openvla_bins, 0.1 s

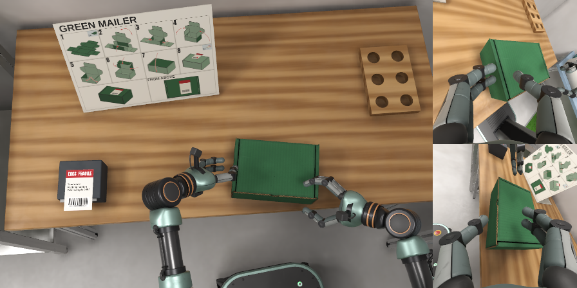R 241 139 1183, -80 -19 57, 6 -97 -23, 58, tips 0 -38 145, 12 37 147, -12 37 147. L 27 61 1216, 65 -23 73, 76 21 -61, 29, tips 0 23 145, 12 -23 147, -12 -23 147. Base. Camera 1322, 0 -29 -96

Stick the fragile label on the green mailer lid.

128 126 121 128 128 128 117 128 128 128 128 128 128 128 128 128 124 129 127 135 129 136 59 128 128 128 128 128 128 128 128 128 128 128 128
